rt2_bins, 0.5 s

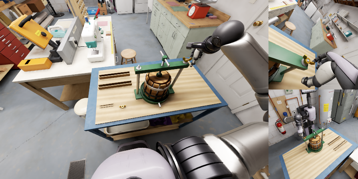R 456 -378 1175, 0 0 -100, 89 -46 0, 33, tips 12 8 104, 12 71 106, 6 37 62, -8 34 55. Base. Head -10 56. Camera 121 -15 1487, 55 -10 -83, -17 -98 0

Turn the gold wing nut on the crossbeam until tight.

0 114 147 128 129 128 156 151 128 128 128 128 127 128 128 128 128 128 128 128 128 128 128 128 128
